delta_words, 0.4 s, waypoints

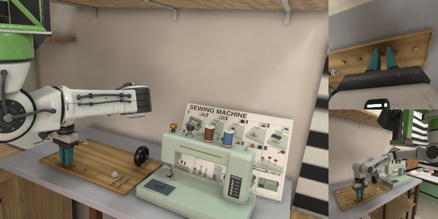R -361 508 954, 0 100 0, -86 0 51, 20. Base. Camera 540, 2 27 96, 100 -6 0

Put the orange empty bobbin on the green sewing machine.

R right 44 up 66 near 14 close 10 B500500500
